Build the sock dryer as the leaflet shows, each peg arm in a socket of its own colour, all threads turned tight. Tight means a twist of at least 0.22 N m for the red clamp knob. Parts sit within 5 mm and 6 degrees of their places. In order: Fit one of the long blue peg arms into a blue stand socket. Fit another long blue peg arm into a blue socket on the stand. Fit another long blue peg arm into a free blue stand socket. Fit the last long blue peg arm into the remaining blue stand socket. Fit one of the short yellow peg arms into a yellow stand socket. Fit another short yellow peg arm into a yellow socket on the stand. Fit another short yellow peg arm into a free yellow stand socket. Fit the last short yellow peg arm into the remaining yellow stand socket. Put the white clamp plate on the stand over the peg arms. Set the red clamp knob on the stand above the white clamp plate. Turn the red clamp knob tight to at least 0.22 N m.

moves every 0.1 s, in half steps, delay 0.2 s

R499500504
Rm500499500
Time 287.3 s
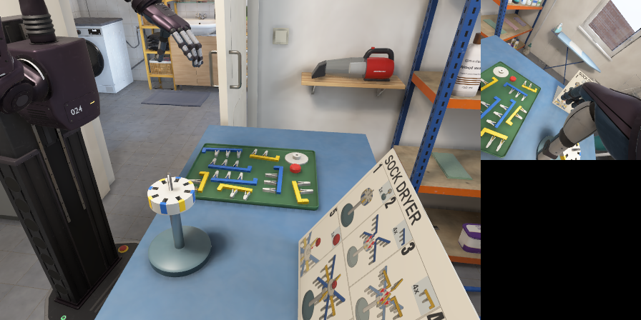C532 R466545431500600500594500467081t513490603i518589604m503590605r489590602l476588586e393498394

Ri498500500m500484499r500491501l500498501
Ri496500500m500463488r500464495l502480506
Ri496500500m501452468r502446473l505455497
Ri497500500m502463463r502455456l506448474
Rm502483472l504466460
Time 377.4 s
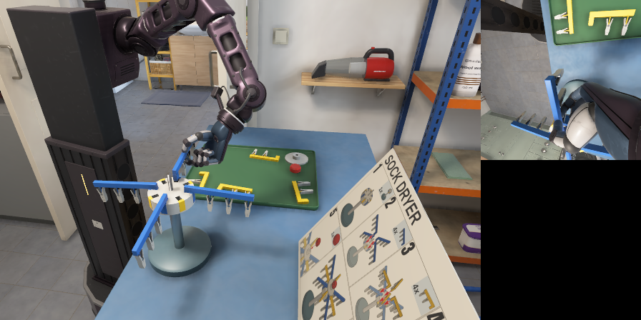C532 R469590398415509448504599511004t514526590i515547592m506538554r492536549l482535544e477515453

R499510504
R499510504
R499508504
hold
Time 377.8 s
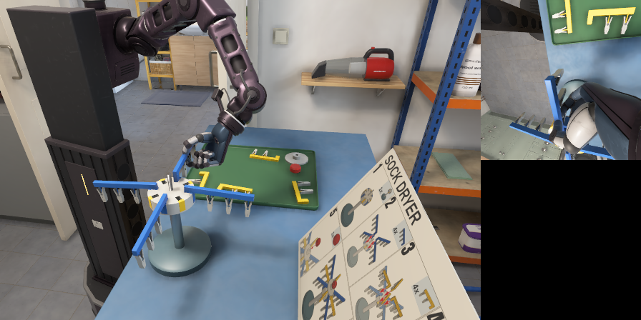C532 R469591398415508448504599510004t514526590i515547592m506538554r492536549l482535544e478516453

hold
hold
R499502504
R499506504
R499510504498500499500
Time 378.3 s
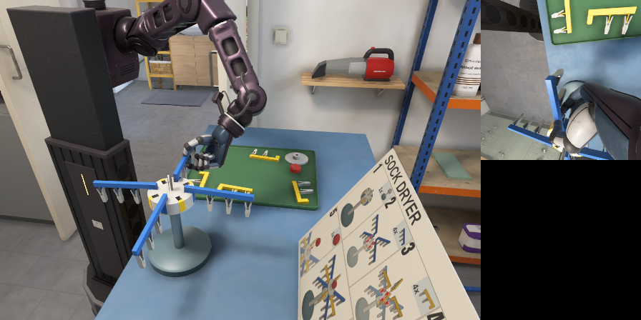C532 R469592398415508448504599510004t514526590i515547592m506538554r492536549l482535544e478517453

R499510504
R499510504498500499500
R499508504499500497500
hold
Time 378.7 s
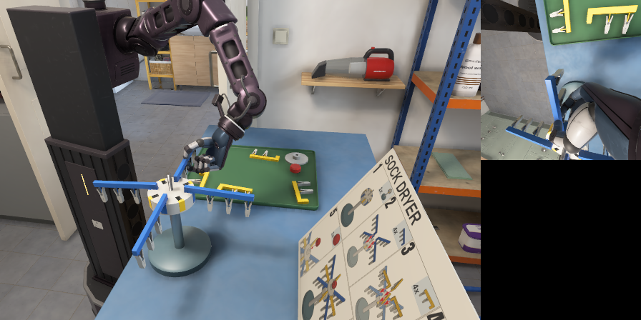C532 R469594399415508448504600509004t514526590i515547592m506538554r492536549l482535544e479518453

Rt500502499i501496498m500500501
Rt500501499i500499499m500500501
Rt500499500i500501500m500500499
Rt500496500i500503500m500500499
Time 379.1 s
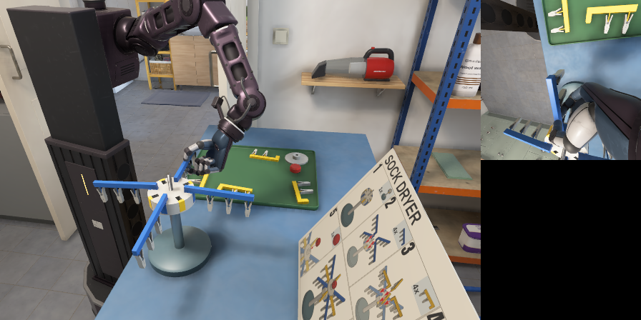C532 R469596399415509448505600508004t515526590i515547592m506538554r492536549l482535544e479519453

Rt499494500i499505499
Rt499493500i499511499m500499504r500499502l500500501
Rt500499500i499508499m500499506r500499504l501498503
Ri499504500m500499506r500500503
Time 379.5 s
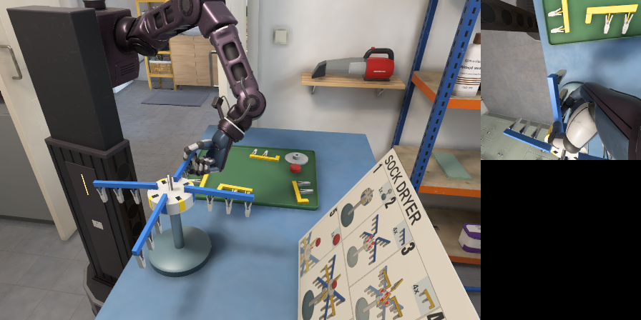C532 R469596399415509448505600508009t515523590i515550592m506538554r492536549l482535544e479519453

Rm500500505r500500503l500499502
Rl500500501
Rt500501500r500500502l500500501
Rl500500501
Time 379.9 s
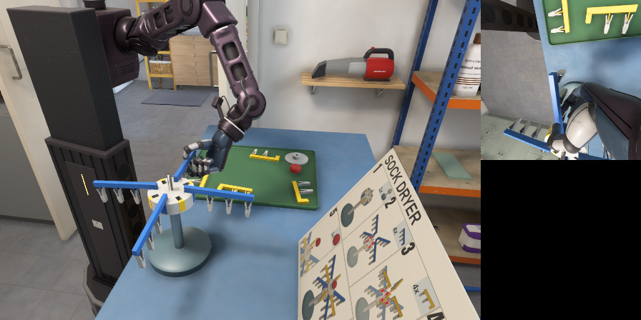C532 R469596399415509448505600508013t514521590i514557592m506536560r492535552l482533547e479519453

Rl500500501
Rm500500501r500500501l500500501
R501498504l501500501
R506498508r500499501l501500501
R515492513l500500501
R524482518l500500501
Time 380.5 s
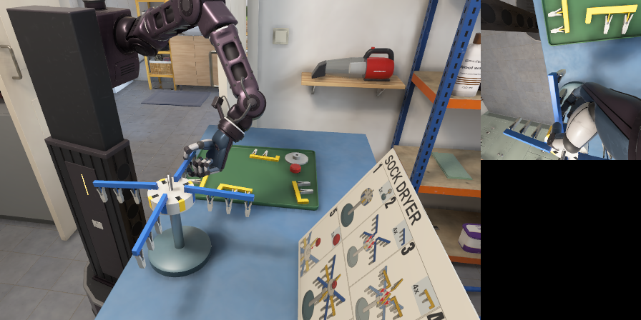C532 R469596399415509448505600508012t515522590i514557592m506536562r492535554l482533549e479519453

R527462521498502499500
R527438521494504498500
R530430524485510493500
R538442531473520487500
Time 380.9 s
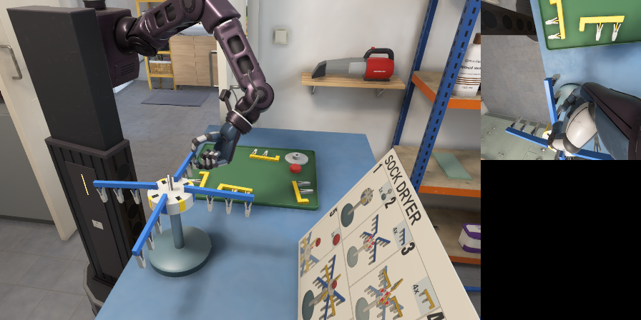C532 R474591402415509449506600508012t514522590i514557592m506536563r492534555l482533550e479517454

R550474541458532480500
R562510551444544472500
R566540556437550468500e559538546
R561554559436552465500e557544545
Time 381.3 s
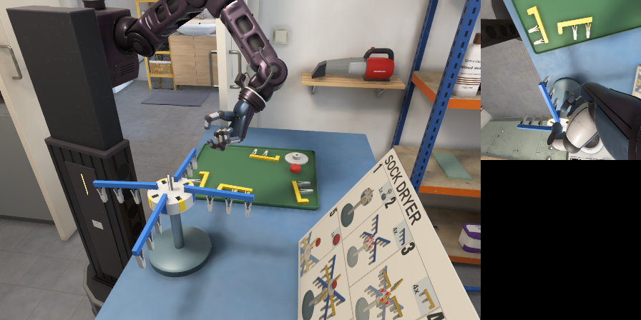C532 R482582409408509461516597484012t514522590i514557592m506536563r492534555l482533550e481511460

R552562556436554463500e548548540
R544570554435556461500
R536578551435556461500
R531582548435558461500
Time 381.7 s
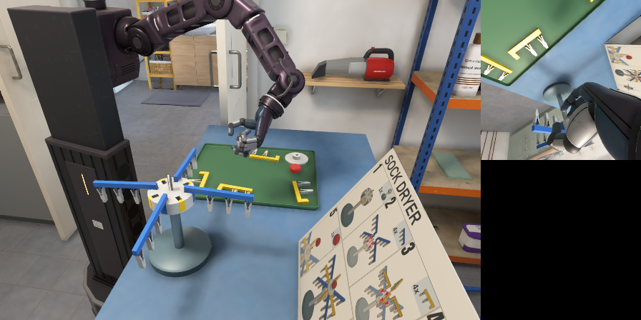C532 R494593421403522490523575437012t514522590i514557592m506536563r492534555l482533550e492518469

R520584542437558461500
R513586538435560461500
R505582531438558464500
R499572523443554467500
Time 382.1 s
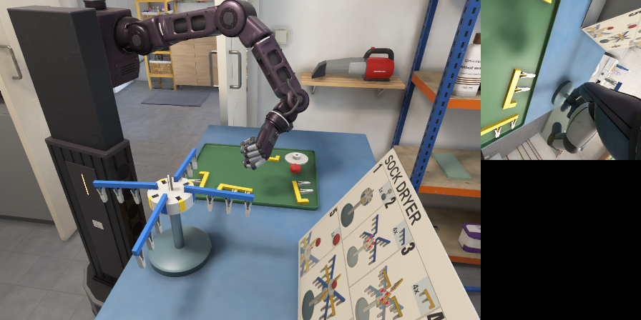C532 R501611430413548512506534406012t514522590i514557592m506536563r492534555l482533550e498530473

R495558517454544473500
R493540510468530482500
R494522506483518488500
R497510503491508495500
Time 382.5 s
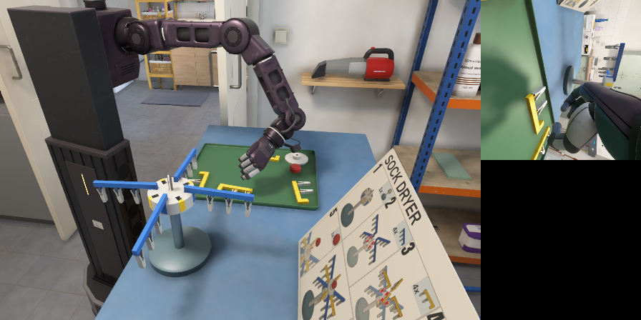C532 R501626435431570518476501403012t514522590i514557592m506536563r492534555l482533550e500540474

hold
hold
hold
R494510500
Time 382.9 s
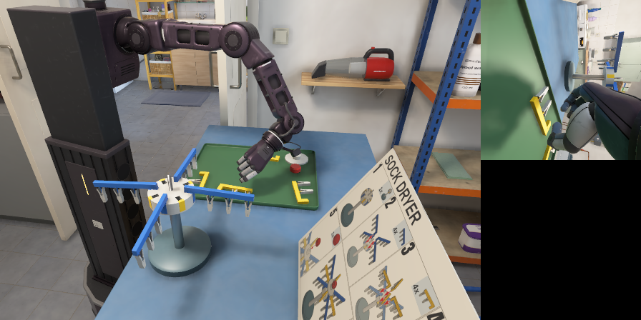C532 R501628435434573517471496404012t514522590i514557592m506536563r492534555l482533550e500543474

R490524497
R487540496
R489546496
R492542500
R496530501
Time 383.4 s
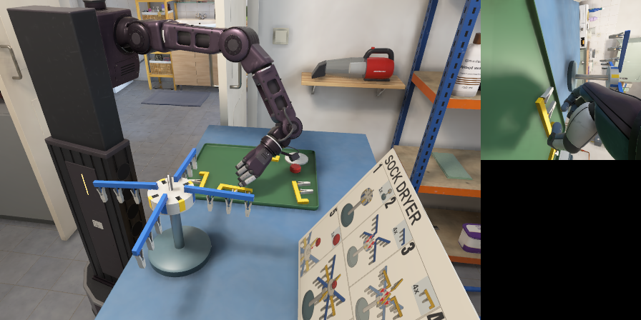C532 R500632434434573517471496404012t514522590i514557592m506536563r492534555l482533550e500547474

R497514503
R499504504
hold
hold
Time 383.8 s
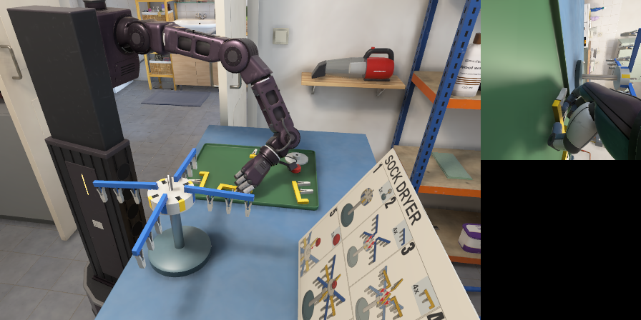C532 R499639434434573517471496404012t514522590i514557592m506536563r492534555l482533550e500553474

Rt501504501i501495500
hold
Ri501495500
R497500503i501495500
Rt501502500i501495500
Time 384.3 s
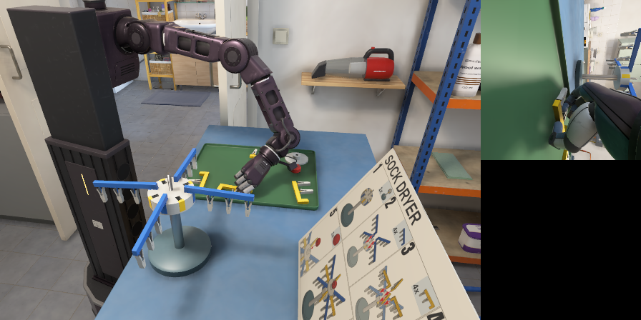C532 R499639434434573517471496404008t513525590i515554592m506536563r492534555l482533550e500553474

Ri501495500
R499500504t500502500i500495500
Rt501499499i500498499
Rt501503498i501496497m500500498r500500499l500500499
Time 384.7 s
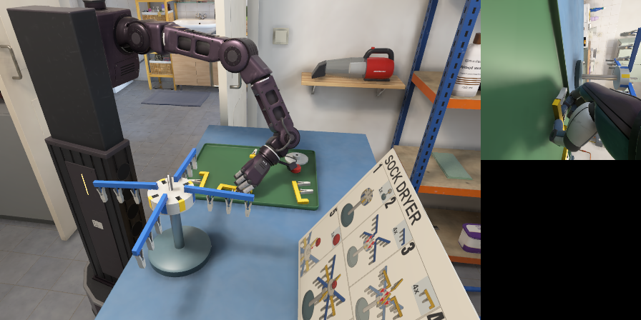C532 R499639433434573517471496404004t514527591i516550592m506536563r492534555l482533550e500553473

Rt501506496i501494495m500500497r500500497l501500498
Rt501506497i501495497
Rt500503499i500497499m500500497l501500498
Rt500502500i500498500m500500497r500500498l500500498
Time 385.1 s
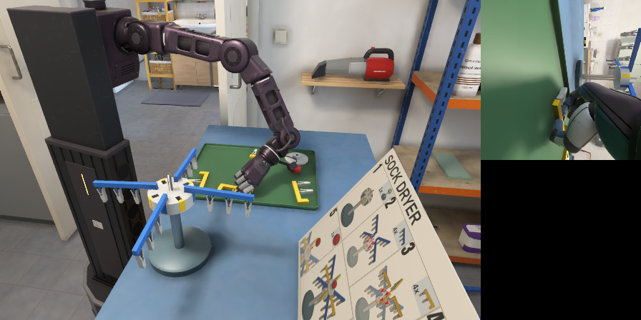C532 R499639434434573517471496404003t514527589i515548591m506537560r492534553l482533548e500553474

Rr500500498
R497498501m500500497r500500498l500500498
Rt501504499i501496499r500501498l500501498
R497496501
R499490502
R497472501
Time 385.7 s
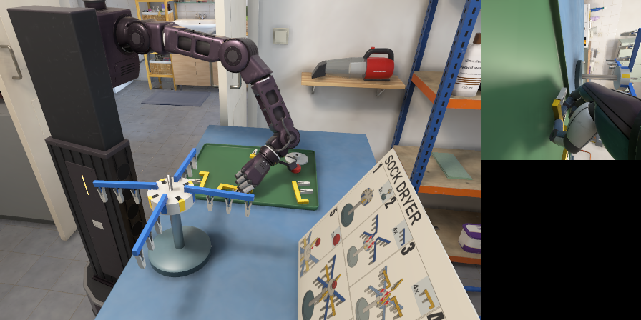C532 R499639434434573517471496404003t514527590i516548592m506537556r492534550l482533545e500553474

R496444501499496502500
R492416498501488504500
R489392494501476511500
R484380491502462520500i500496498m500501499r500501499
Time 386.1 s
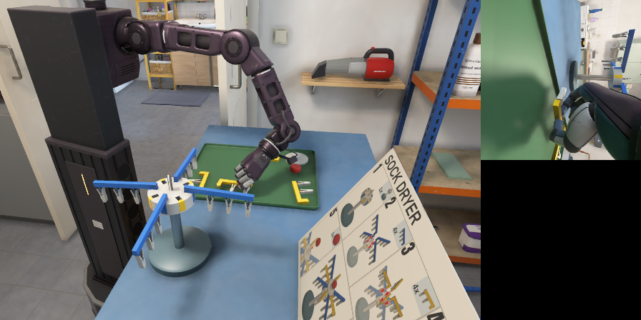C532 R499631433433573516473496404003t514527590i516548592m506537555r492535549l482534545e500547474

R477372486506450527500t501505498i501495497l500501499
R472374483508442534500t501506498i501494497m500501498r500501498
R469378480510436541500t501507497i501493496l500501499
R467386479514434548500t501508497
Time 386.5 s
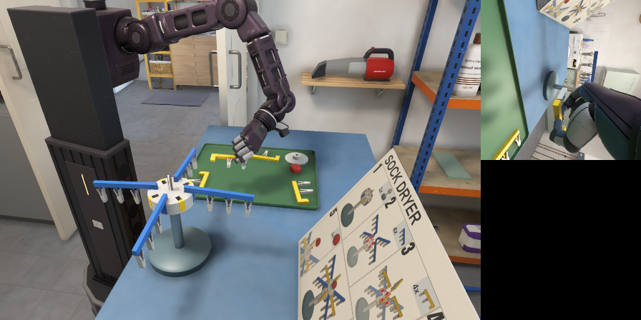C532 R495607430422562497501497400003t515527590i516548592m506538555r492536549l482534544e499525477

R465392477516432555500t501509496i502492495m500500499l500500499
R462404475521432561500t500507497i501493496
R458416474523432566500i501494497
R458434474526436569500t500503499i499496498
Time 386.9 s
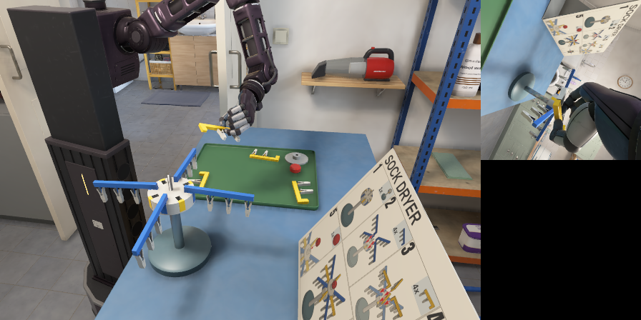C532 R488584424414536463545515412003t515528590i517548592m506538553r492536548l482535543e493506484

R458450474528440572500t501504498i501495497
R457468472530442572500i501496498m500500501l500500501
R457484472532444571500t501505498i501495497
R456500474535448570500t501506498i501494497
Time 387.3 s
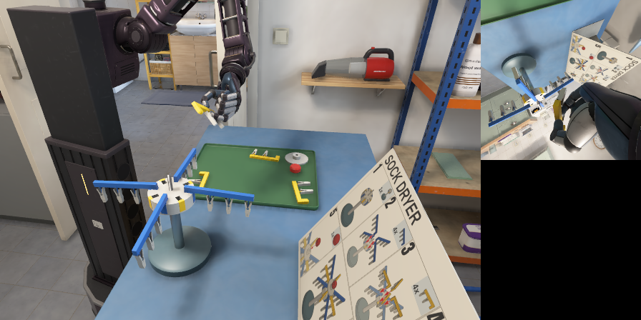C532 R480571417429506430560556443003t514527590i515548592m506538553r492536547l482535543e485495489

R458514474537450570500l501500500
R460528475538454566500t501508497i501493496m500500499
R462538475537458562500i502492495
R469538480531466549500t501509496
